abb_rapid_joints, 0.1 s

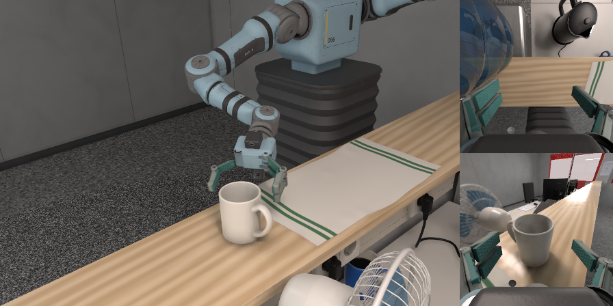R joints -19 73 100 -12 -62 101, 395 -659 74, 56 -79 -26, -82 -58 0, 120. L joints 102 -14 13 3 -114 15, 536 85 225, 0 0 -100, 0 -100 0, 120. Torso joints 489. Camera 960 -1103 511, -72 53 -44, 62 78 -6
T_ROB_R: MoveAbsJ [-19.3,72.8,100.3,-11.5,-62.3,100.6], vmax, fine, tool0;
T_ROB_R: g_MoveTo 120.0;
T_ROB_L: MoveAbsJ [101.5,-13.8,13.0,3.0,-114.3,14.8], vmax, fine, tool0;
T_ROB_L: g_MoveTo 120.0;
Set_torso [489.4];

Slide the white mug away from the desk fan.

T_ROB_R: MoveAbsJ [-14.2,69.5,95.4,-11.8,-56.3,95.0], vmax, fine, tool0;
T_ROB_L: MoveAbsJ [101.9,-13.7,12.3,3.1,-113.8,14.8], vmax, fine, tool0;
